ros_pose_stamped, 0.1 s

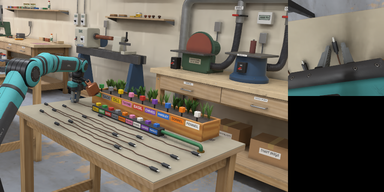R 970 376 17, 1 15 -99, 100 -8 0, 29. Camera -398 -1068 505, 81 55 -22, 57 -82 6
pose: {position: {x: 0.9701, y: 0.3757, z: 0.0169}, orientation: {x: -0.733, y: -0.676, z: -0.056, w: 0.052}}
gripper: {position: 0.0285}

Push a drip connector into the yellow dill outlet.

pose: {position: {x: 0.9698, y: 0.3727, z: 0.0176}, orientation: {x: -0.725, y: -0.668, z: -0.121, w: 0.113}}
